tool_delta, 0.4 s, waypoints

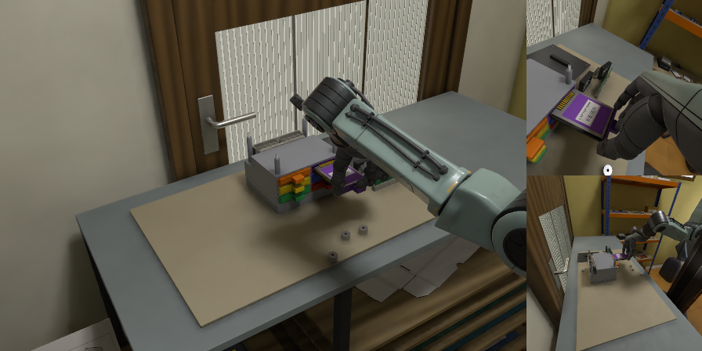R 155 550 840, -12 98 19, 86 0 51, 46, tips 19 12 149, 19 100 150, 6 53 137, -13 50 69. Base. Camera 654, -3 53 85, 100 6 0

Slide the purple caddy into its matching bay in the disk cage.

R507500502500500500485t502536494i504466494m500501501r500500500 B500500500
